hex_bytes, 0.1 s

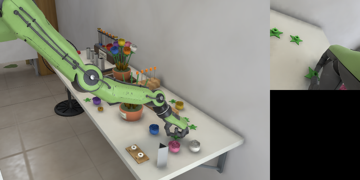R 191 643 828, 0 100 0, 99 0 -11, 3, tips 18 33 106, 18 58 108, 6 44 66, -10 41 58. Base. Camera 1492, 1 45 89, 100 -2 0

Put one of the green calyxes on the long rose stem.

8427AA71B8097D4813FFF8008008008008008008008077EC800800800800800800
